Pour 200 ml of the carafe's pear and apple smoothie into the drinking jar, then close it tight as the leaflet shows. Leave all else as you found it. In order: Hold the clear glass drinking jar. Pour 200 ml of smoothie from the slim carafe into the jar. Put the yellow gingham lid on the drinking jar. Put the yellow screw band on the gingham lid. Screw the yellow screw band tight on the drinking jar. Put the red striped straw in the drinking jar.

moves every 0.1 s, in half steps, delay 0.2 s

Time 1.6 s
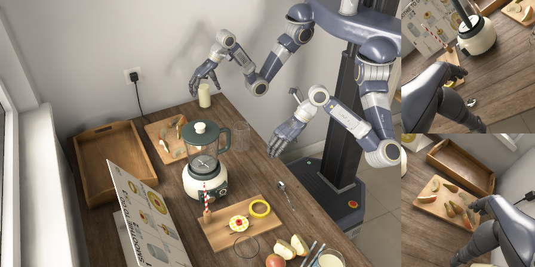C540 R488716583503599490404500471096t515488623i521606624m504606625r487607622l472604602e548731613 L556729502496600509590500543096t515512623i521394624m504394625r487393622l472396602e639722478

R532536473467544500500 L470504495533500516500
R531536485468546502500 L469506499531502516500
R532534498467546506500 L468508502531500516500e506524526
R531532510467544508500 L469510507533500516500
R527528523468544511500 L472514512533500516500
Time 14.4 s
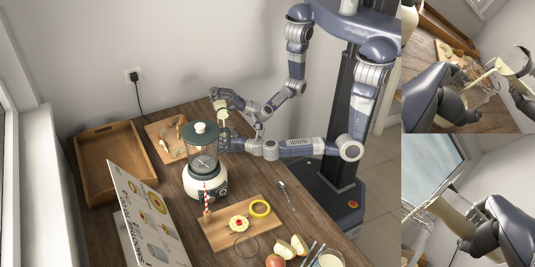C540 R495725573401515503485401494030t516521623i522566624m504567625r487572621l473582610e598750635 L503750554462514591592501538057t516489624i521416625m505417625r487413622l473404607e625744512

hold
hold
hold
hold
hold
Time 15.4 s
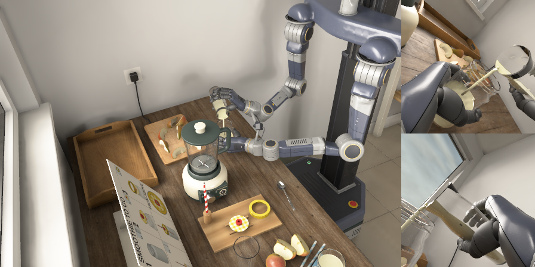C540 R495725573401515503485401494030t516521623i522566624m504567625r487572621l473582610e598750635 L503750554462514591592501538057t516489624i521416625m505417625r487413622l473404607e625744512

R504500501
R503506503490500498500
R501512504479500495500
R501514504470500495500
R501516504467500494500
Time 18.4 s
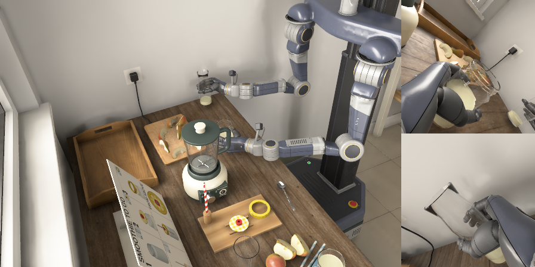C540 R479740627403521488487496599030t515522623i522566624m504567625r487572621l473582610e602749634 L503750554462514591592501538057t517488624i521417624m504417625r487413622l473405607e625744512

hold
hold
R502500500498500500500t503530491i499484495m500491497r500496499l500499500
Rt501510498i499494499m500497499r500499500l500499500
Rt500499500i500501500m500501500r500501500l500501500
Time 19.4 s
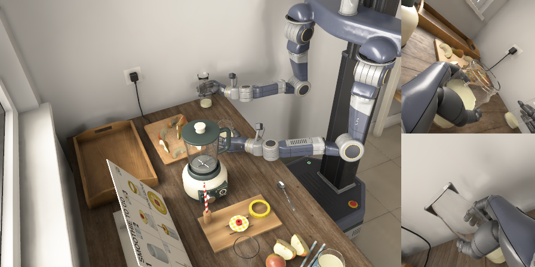C540 R479743627403521488487497599037t515518623i522570624m504569625r487575622l473585610e602749635 L503750554462514591592501538057t517488624i521417624m504417625r487413622l473405607e625744512

Rt500489501m500515500l500508497
R504496501l499506498 L502496500
R520492503l499501500 L502486500e499494489
R540488506l500497501 L502472500502502500500e497492481
R562484509500500502500 L503452497500508502500l500503501e487486470
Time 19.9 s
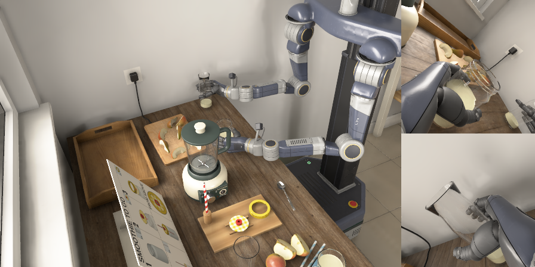C540 R479743627403521488487497599071t515503624i522590625m504589625r487591622l473596607e602749635 L503750554462514591592501538057t517488624i521417624m504417625r487413622l473405607e625744512

R572476508 L507438498500516500500e479478460
R560460500500506500500 L509432498500522500500e472472456
R537444493500510500500 L509434498500524500500l501504501e469470457
R508428494500512500500l499503499 L506436500500524500500
R488418499500514500500 L508442500500524500500
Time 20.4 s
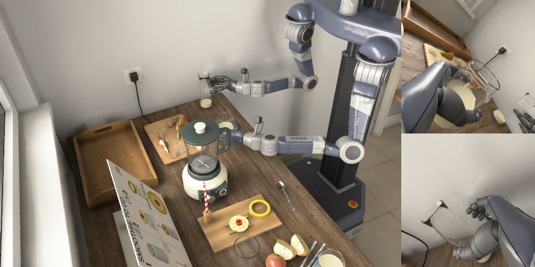C540 R494737629403521489489497599072t515503624i522590625m504590625r487591622l473590609e612747642 L505737554473514595596501528057t517489624i520417624m504418625r487414622l472407608e621740504

R488432507500512500500 L506456500500520500500
R493454511500508502500 L504470499500516502500r501506499l501504501
R500476508500504502500 L504482501
hold
R502498500 L504496501498500500500
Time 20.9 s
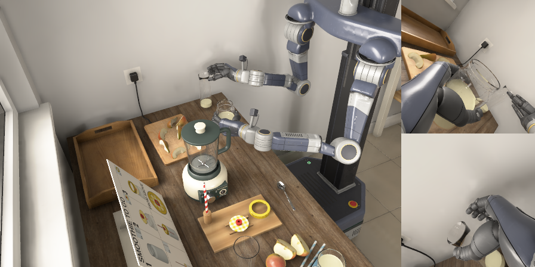C540 R493720629402521500499497600072t515503624i522590625m504590625r487591622l473591609e601749635 L507725554492513599600501507056t519489624i520417624m504418625r487415622l472408608e613733497

hold
hold
hold
R502494500 L502492500
R502484500e496484499 L502482500e497482497
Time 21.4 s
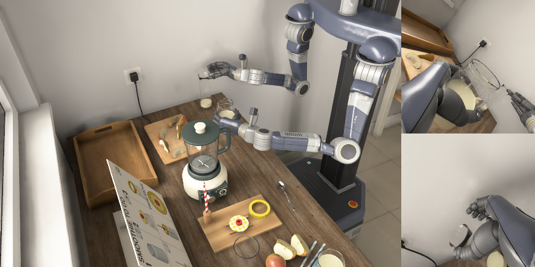C540 R493719630402521500500497600072t515503624i522590625m504590625r487591622l473591609e601749635 L507724554493514599600501506056t519489624i520417624m504418625r487415622l472409608e613732496

R504472501e498470500 L502472500e499468498
R504464501e500462500 L502462500e498462500
R503458503e497462497 L502456500e498458500
R502448500e491460494 L502446500e497456495
R502452500e493462496 L502450500e497456497
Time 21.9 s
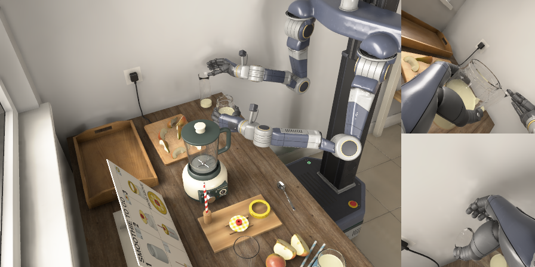C540 R493713630402521500500497600072t515503624i522590625m504590625r487591622l473591609e601744635 L507718554493514599600501507056t519489624i520417624m504418625r487415622l472409608e613727496

R502460500e497462497 L502458500e498460500
R502462500e499462498 L504460501e498460500
R501458502e497460497 L504458501e499458498
R502460500e498460500 L502458500e498458500
R504460501e498460500 L502458500e498458500
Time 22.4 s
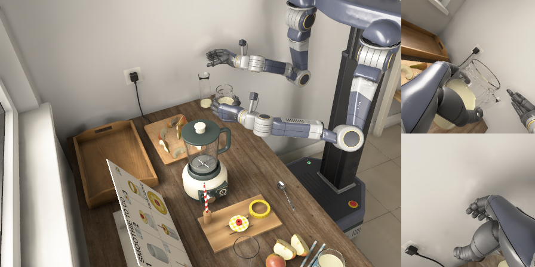C540 R492701630402521500500497600072t515503624i522590625m504590625r487591622l473591609e600733634 L507706554493514599600501506056t519489624i520417624m504418625r487415622l472409608e613716496

R504460501e498460500 L502460500e498460500
R502460500e497460497 L502458500e498460500
R502462500e499460498 L504458501e498460500
R503460503e498460500 L504458501e498458500
R504458501e496460499 L502458500e498458500
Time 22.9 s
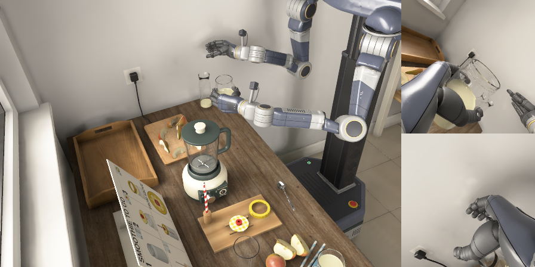C540 R492690629402521500500497600072t515503624i522590625m504590625r487591622l473591609e600722634 L507695554493514599600501507056t519489624i520417624m504418625r487415622l472409608e613704496

R502458499500500500500e497460497 L502456500e498458500
R502458500e497460497 L502454500e498458500
R501460502e498460500 L504458501e498458500
R502458500e498460500 L504458501e499458498
R504460501e498460500 L502458500e498458500
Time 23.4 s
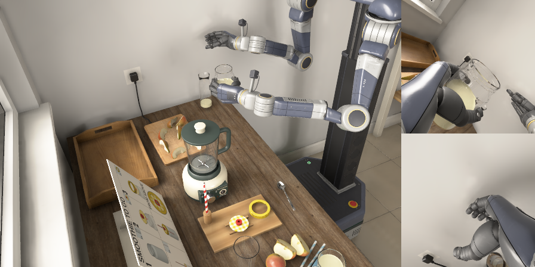C540 R492679630402521500500497600072t515503624i522590625m504590625r487591622l473591609e600711634 L507684554493514599600501507056t519489624i520417624m504418625r487415622l472409608e613693496

R504460501e499460498 L502458500e498458500
R504464501e500460500 L504462501e498460500
R501470502e503460503 L504470501e500462502
R502482500e502474500 L502482500e499476504
Re500490498 Le498490501
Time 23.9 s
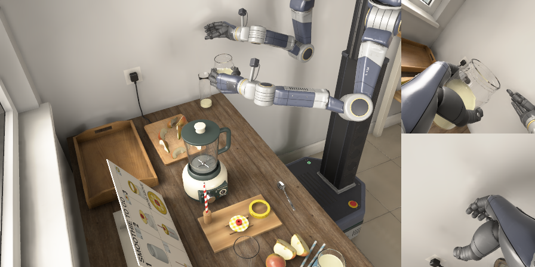C540 R493668630402521501500497600072t515503624i522590625m504590625r487591622l473591609e600700634 L507673554493514599600501507056t519489624i520417624m504418625r487415622l472409608e613682496

hold
L502494500
hold
hold
B500501501
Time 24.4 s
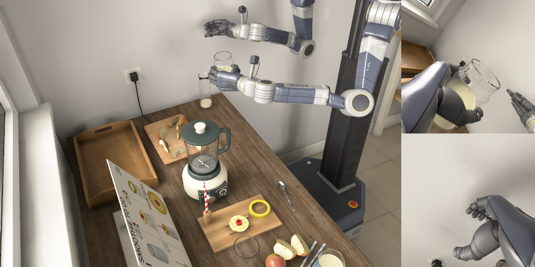C540 R492666630402521500500497600072t515503624i522590625m504590625r487591622l473591609e601696635 L507671554493514599600501507056t519489624i520417624m504418625r487415622l472409609e613679496

B503506509
B509516523
B514528538
B518537550
B521544560
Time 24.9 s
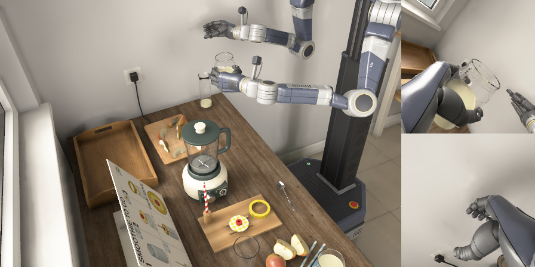C540 R491666623402521497496498600072t515503624i522590625m504590625r487591622l473591609e599696630 L508671548490515598600501510056t519489624i520417624m504418625r487415622l472409609e616679492

B523549566
B523551569
B522550569
B521547565
B519541557
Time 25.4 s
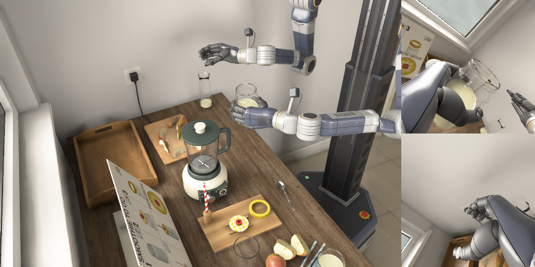C540 R490666559406521475473497596072t515503624i522590625m504590625r487591622l473591609e593696594 L524671490468514594595501533056t519489624i520417624m504418625r487415622l472409609e642679463

B516533546
B512524533
B507513518
hold
hold
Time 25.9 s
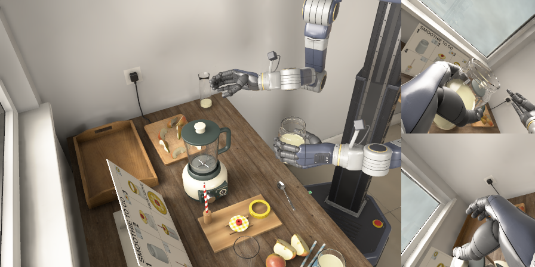C540 R502666508412521457455497589072t515503624i522590625m504590625r487591622l473591609e595696563 L549671446449513585586501551056t519489624i520417624m504418625r487415622l472409609e669679444

hold
hold
hold
hold
hold
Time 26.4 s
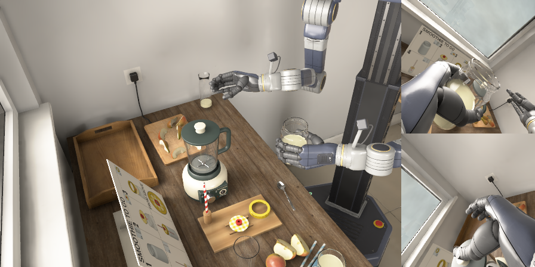C540 R501666508413521456454498589072t515503624i522590625m504590625r487591622l473591609e595696561 L548671447449514585586501551056t519489624i520417624m504418625r487415622l472409609e670679443

hold
hold
hold
R504498493503492495500t500508500i499492500m500492500r500492500l500495501 L504512501500496500500
R505498481507482487500t500505500i499498500m500499500r500494500l500496501 L506530500500490500500
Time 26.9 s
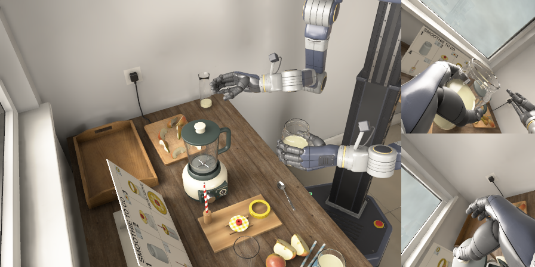C540 R501666507413521456454497589072t515503624i522590625m504590625r487591622l473591609e596696561 L549671446449514585586501552056t519489624i520417624m504418625r487415622l472409609e670679443

R508498459513472481500t501518499i500491500m500495499r500494500l500496500 L508550500498488500500
R512502437516464475500t500504500i500495500m500495500r500495500l499501499 L508562500498488501500
R514510421520460476500t500502500m500495500l499503498 L510570500498488501500
R516518413522460477500t500501500i500498500m501500500r500497500l499502498 L510572500498488500500
R516528411524460477500t501517497i500491499m500497499l499500498 L514572501498488500500e509520537
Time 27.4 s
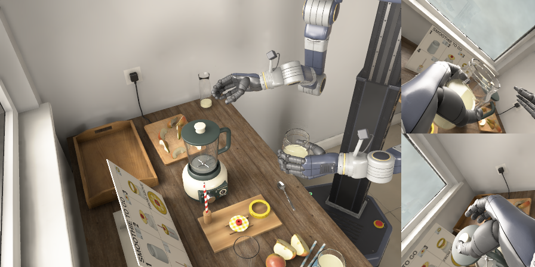C540 R503667497428537442437498577051t515516624i521581625m504583625r487583622l474582611e593696557 L550682445442514580581502558056t519489624i520417624m504418625r487415622l472409609e672685451

R514536411528458480500t500499500i500499500m500498500l499504498 L516570504498490501500
R513542415529458483500l499499499 L517570504498490501500
R512550419529458484500t499491501 L517570506498488500500
R511558424530458487500 L519570505498488500500
R508564428532458489500 L521570505498488501500
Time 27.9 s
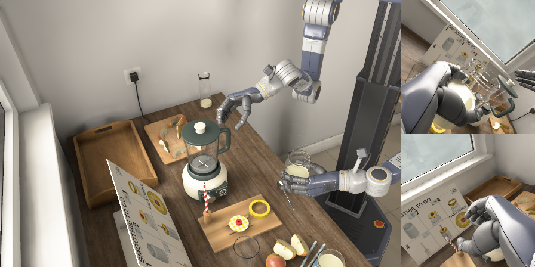C540 R508677471463565433412498547046t515518624i521578625m504580625r487580622l472585609e585695543 L553702445433514573574503567056t519489624i520417624m504418625r487415622l472409609e674691463

R506572434533460494500 L523568506496488501500
R507578440532460496500 L525568506496488499500
R505584446532460498500 L527568507498488500500
R504590451533460500500 L529566507498486500500
R504594460532462504500 L531564510498486500500
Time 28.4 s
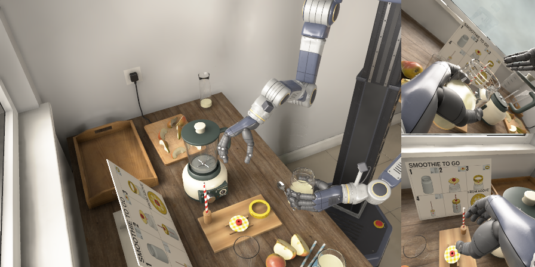C540 R511697451495585448400499508050t515515624i521579625m504580625r487580622l472581609e578692534 L558723446425516564565505575056t519489624i520417624m504418625r487415622l472409609e675695474

R502596468530462505500 L532564510498486501500
R502598474529462507500 L532560510498486501500
R501600480528464511500 L529552509498486500500
R501598486528466513500 L519540507498488500500
R500590492524466512500 L509526504
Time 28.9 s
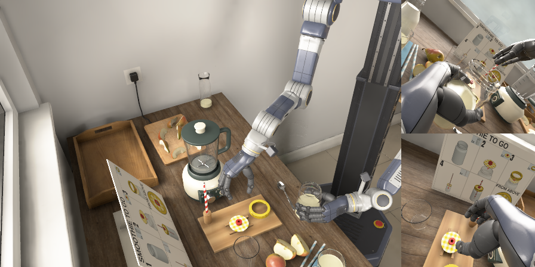C540 R512724441507597477405500470050t515515624i521579625m504580625r487580622l472581609e572689528 L566742447417516553554507584056t519489624i520417624m504418625r487415622l472409609e675696481

R500568498518472511500 L504518501
R501544502514482510500 L502514500
R501520502507490506500 L501508502500500498500
R501504502
L501498502
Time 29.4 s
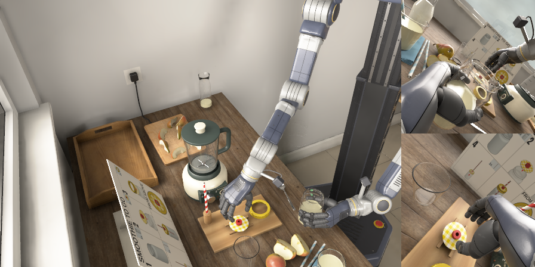C540 R511745439501600499417500445050t515515624i521579625m504580625r487580622l472581609e569686525 L569750448414516548550507586056t519489624i520417624m504418625r487415622l472409609e672696480

hold
R501500502t500505500i500496500m500496500r500496500l500494500
R501512502i500495500m500495500r500495500
R501524502t500505500i500495500m500495500r500495500l500495500
R501530502t500501500i500499500m501500500r500496500
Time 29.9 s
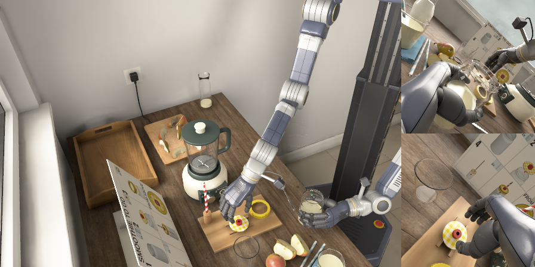C540 R511746439500600500417500444048t515515624i521578626m504579625r487579622l472580609e569686525 L569750448414516548550507586056t519489624i520417624m504418625r487415622l472409609e672696480

R503532505t501510498i500494499m500498499
R503530505t500502500i500498500m500498500
R503526505t500509499i500494499m500497500
Rt499497501i500501500
R501502502
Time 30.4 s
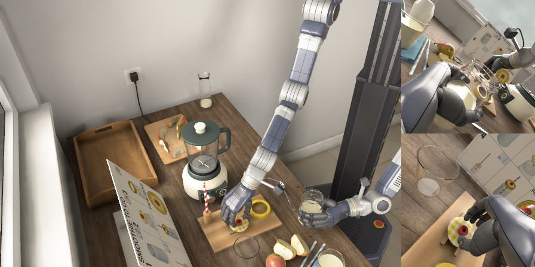C540 R511754440500600500417500444033t516525623i521571625m504574625r488573622l472575609e568686524 L569750448414517548550507586056t519489624i520417624m504418625r487415622l472409609e672696480

Rt500494501i500503501
Rt500494501i500503501
Rt500501501i500498501m500497501r500496500l500495500
Rt500504500i500495500m500496500r500495500l500494500
Rt500505500i500494500m500495500r500495500l500494500
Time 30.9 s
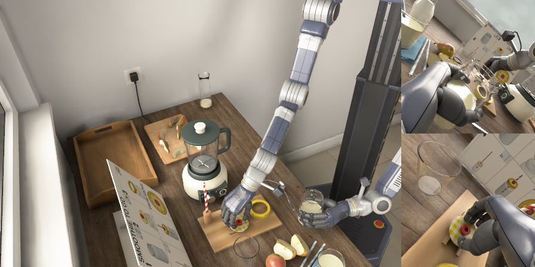C540 R511756440500600500417500444034t515523624i521571625m504572625r488573622l472575609e568686523 L569750448414517548550507586056t519489624i520417624m504418625r487415622l472409609e672696480

Rt500506500i500493500m500495500r500495500l500495500
Ri500494500m500495500r500495500l500495500
Rt500506500i500493500m500495500r500495500l500495500
Rt500506499i500492499m500495500r500495500l500495500
Rt500506499i500491499m500495500r500495500l500495500
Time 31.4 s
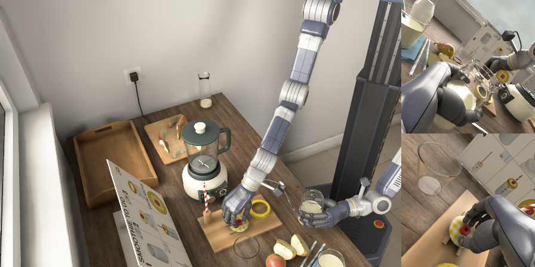C540 R512756440500600500417500444023t515527625i521565626m504565625r488565622l472566609e568686523 L569750448414516548550507586056t519489624i520417624m504418625r487415622l472409609e672696479

Rt500501499i500491499m500495500r500495500l501495500
Rt500505499i500496499m500499499r500494500l501495500
Rt501512497i500495498m500499499
Rt502518495i500494497m500498498
R503500505
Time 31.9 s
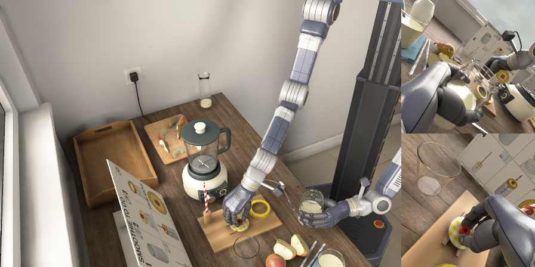C540 R511756440500600499417499444016t515528625i521558626m504560626r487557622l473558609e568686523 L569750448414517548550507586056t519489624i520417624m504418625r487415622l472409609e672696480

R501484502t501517495i499491497m500496498r500499500l500499500
R503464503t501515496m500495498
R526444504500490500500m500494498
R552436507500478500500
R574442510500472500500
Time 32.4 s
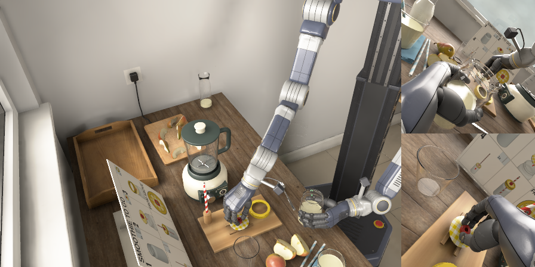C540 R512752440500600500417500444014t515532624i521560626m504561625r488554622l473556609e569687525 L569750448414517548550507586056t519489624i520417624m504418625r487415622l472409609e672696480

R588450512500472500500
R597456510500472500500
R598460510502470500500
R598462510502470500500
R601462509500472498500
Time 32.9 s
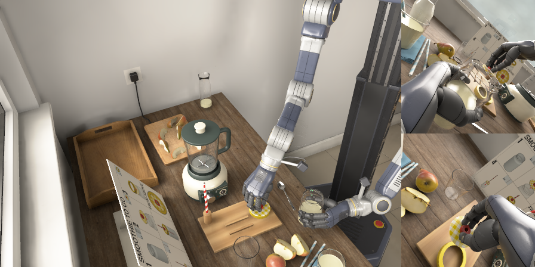C540 R532737442500600499433499426014t515532624i521560626m504561625r488553622l473555609e577693536 L569750448414517548550507586056t519489624i520417624m504418625r487415622l472409609e672696480

R599462508500472498500
R599464508500468498500
R595470507500468500500
R587476505500468500500
R565490506502472499500
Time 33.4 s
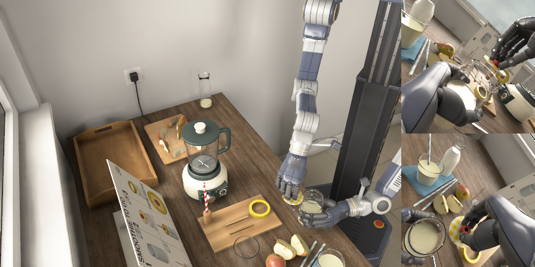C540 R559727444500600500457500410014t515532624i521560626m504561625r488553622l473555609e583695543 L569750448414516548550507586056t519489624i520417624m504418625r487415622l472409609e672696479

R540502504500478498500
R518504500500488500500
R506502501500496500500
hold
hold
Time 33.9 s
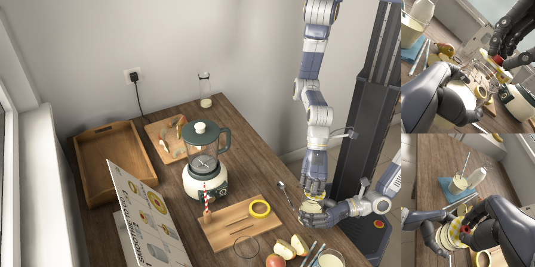C540 R574725445499600500478500402014t515532624i521560626m504561625r488553622l473555609e585696545 L569750448414517548550507586056t519489624i520417624m504418625r487415622l472409609e672696479

R499502504499500498500
R497506503
R497508503497500497500
R497510505
R499512504498502500500
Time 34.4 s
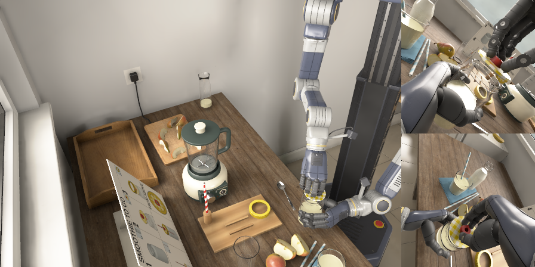C540 R574726445501600500479500402014t515532624i521560626m504561625r488553622l473555609e585696546 L569750448414517548550507586056t519489624i520417624m504418625r487415622l472409609e672696480

R501514502498502500500
R501512502
R500508502
hold
R501500502
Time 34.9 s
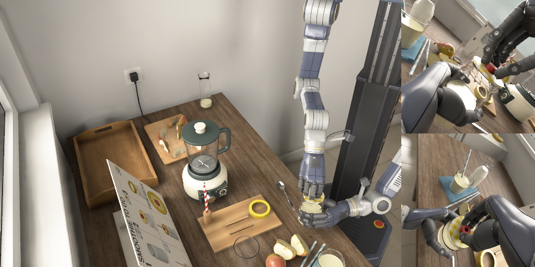C540 R574730445502600498478498403014t515532624i521560626m504561625r488553622l473555609e586696548 L569750448414517548550507586056t519489624i520417624m504418625r487415622l472409609e672696480

hold
hold
Rt501511497i499492497m501496498
Rt500504499i500497499m500499499
Rt500499500i500501500m500501500r500501500l500501500
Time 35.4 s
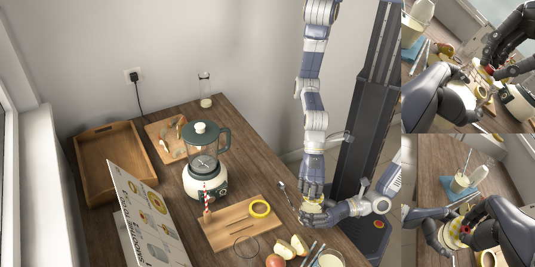C540 R573730445502600498478498403014t515532624i521560626m504561625r488553622l473555609e586696548 L569750448414517548550507586056t519489624i520417624m504418625r487415622l472409609e672696480

R501496502t500498500i500502500m500502500r500503500l500503500
R501478502t500497500i500503500m500503500r500504500l500504500
R495462503500498500500t500496500i500504500m500504500r500505500l500505500
R463476507500488500500t500490500i500513500m500511500r500514500l500517500
R428504515502478500500t501483500i500519499m500516500r500525500l499519501
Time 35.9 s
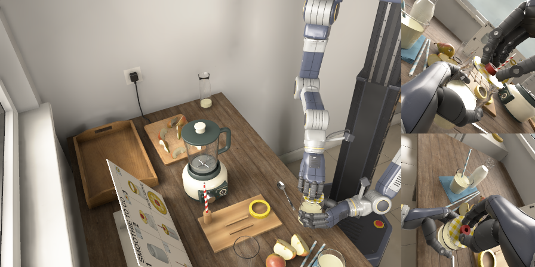C540 R574728446502600498478498403019t515529625i521562626m504564625r488556622l473558609e586696548 L569750448414517548550507586056t519489624i520417624m504418625r487415622l472409609e672696480

R410528521502474500500t501478499i500523499m500519500r500529500l500524500
R403542523500476502500t500475499i500524499m500524500r500523501l499525496
R403550525500476502500t500481500i500519500m500521500r500518499l500520494
R405552526501476502500t500489500r500513499l500512495
R413554526501476502500
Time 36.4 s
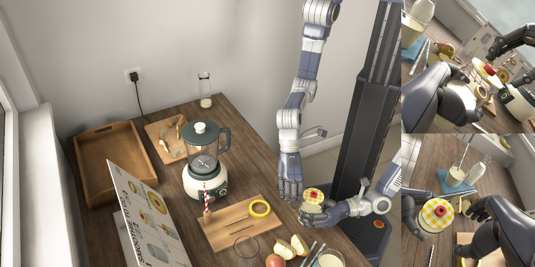C540 R555731449502600499496499400071t515504624i521590626m504588626r487589622l472589609e583695545 L569750448414517548550507586056t519489624i520417624m504418625r487415622l472409609e672696480

R424556522500478502500
R449550516500484502500
R475538510500488502500
R492520506
R500504502
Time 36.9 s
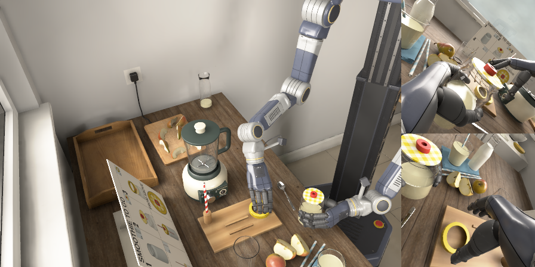C540 R533746455501600500517500401094t515492624i521601626m504601626r487602621l472601604e573693540 L569750448414517548550507586056t519489624i520417624m504418625r487415622l472409609e672696480

hold
hold
hold
R502512500
R500526500
